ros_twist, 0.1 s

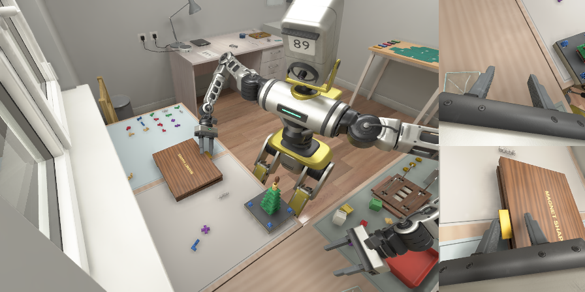R 255 -303 50, 54 53 -65, 83 -22 51, 45. L 345 333 85, 50 -50 -71, -71 -71 0, 60. Base. Camera 763 273 759, -54 -52 -66, -69 72 0

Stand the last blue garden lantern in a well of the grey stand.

right_twist: {linear: {x: 0.016, y: -0.005, z: 0.082}, angular: {x: 0.05, y: 0.31, z: 0.00}}
right_gripper: {position: 0.044}
left_twist: {linear: {x: 0.000, y: 0.000, z: 0.000}, angular: {x: 0.00, y: 0.00, z: 0.00}}
left_gripper: {position: 0.060}
cmd_vel: {linear: {x: 0.000, y: 0.000}, angular: {z: 0.00}}
